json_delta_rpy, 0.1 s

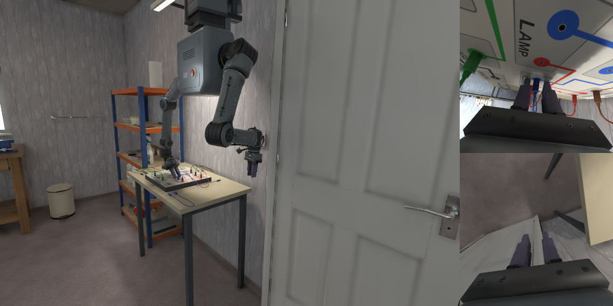R 218 -118 989, -4 3 -100, 4 100 3, 25. L 2 452 858, 16 -68 -72, 97 23 0, 25. Base. Camera -548 -1063 1355, 54 82 -20, 84 -55 2

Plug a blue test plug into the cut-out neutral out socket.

{"left": {"position": {"x": -0.4, "y": 1.7, "z": 2.1}}}
